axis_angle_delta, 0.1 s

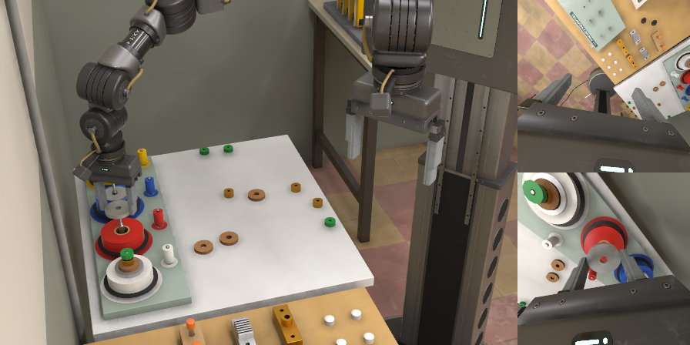R 582 -491 121, 0 0 -100, 35 -94 0, 57. L 603 142 468, 0 0 -100, 0 -100 0, 110. Base. Camera 1431 542 1041, -66 -51 -54, -60 80 -3

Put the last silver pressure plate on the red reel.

right position: -0.1 0.0 -1.5; rotation: -0.95 0.32 0.03 0.1; gripper: 4.8
left position: 0.0 0.0 0.0
base: 0.0 0.0 0.0
